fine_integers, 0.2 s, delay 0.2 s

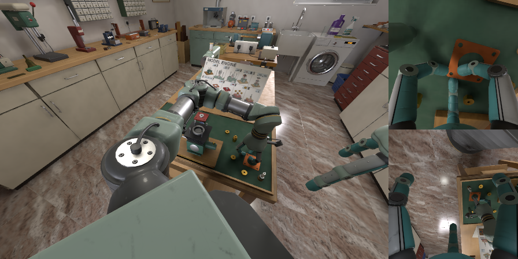R 382 -3 292, 0 0 -100, 0 100 0, 142, tips 0 -82 147, 71 41 147, -71 41 147. L 472 239 8, 0 0 -100, -26 -97 0, 19, tips 0 17 133, 15 -9 133, -15 -9 133. Base. Head 59 45. Camera 68 71 539, 37 61 -70, 85 -52 0
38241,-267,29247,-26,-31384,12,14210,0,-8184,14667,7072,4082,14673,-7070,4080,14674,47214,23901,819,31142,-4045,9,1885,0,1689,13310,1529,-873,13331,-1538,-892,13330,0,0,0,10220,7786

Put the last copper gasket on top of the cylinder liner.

38263,-254,29238,-25,-31386,10,14210,0,-8180,14669,7068,4079,14675,-7068,4079,14675,47138,23986,1273,31137,-4045,-2,385,0,1241,12962,794,-465,12777,-804,-483,12778,-2,-3,-6,10212,7788
